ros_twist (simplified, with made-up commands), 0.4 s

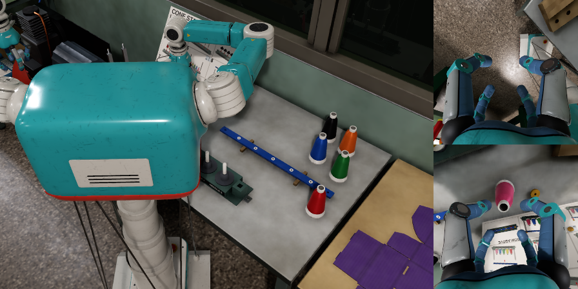R 451 -133 168, -1 -1 -100, 98 -21 -1, 60, tips 0 -36 123, 36 0 123, 0 37 123, -37 0 123. L 360 394 325, 1 0 -100, 66 -75 0, 58, tips 0 35 123, 35 0 123, 0 -36 123, -36 0 123. Base. Camera -783 -255 1116, 69 0 -72, -1 -100 -1

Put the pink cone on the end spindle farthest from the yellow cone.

right_twist: {linear: {x: -0.004, y: -0.001, z: -0.043}, angular: {x: 0.00, y: 0.00, z: 0.00}}
right_gripper: {position: 0.050}
right_thumb: {thumb_x: 0.000, thumb_y: 0.012, thumb_z: 0.000}
right_index: {index_x: -0.012, index_y: 0.000, index_z: 0.000}
right_middle: {middle_x: 0.000, middle_y: -0.013, middle_z: 0.000}
right_ring: {ring_x: 0.013, ring_y: 0.000, ring_z: 0.000}
left_twist: {linear: {x: 0.000, y: 0.000, z: 0.000}, angular: {x: 0.00, y: 0.00, z: 0.00}}
left_gripper: {position: 0.058}
left_thumb: {thumb_x: 0.000, thumb_y: 0.000, thumb_z: 0.000}
left_index: {index_x: 0.000, index_y: 0.000, index_z: 0.000}
left_middle: {middle_x: 0.000, middle_y: 0.000, middle_z: 0.000}
left_ring: {ring_x: 0.000, ring_y: 0.000, ring_z: 0.000}
cmd_vel: {linear: {x: 0.000, y: 0.000}, angular: {z: 0.000}}
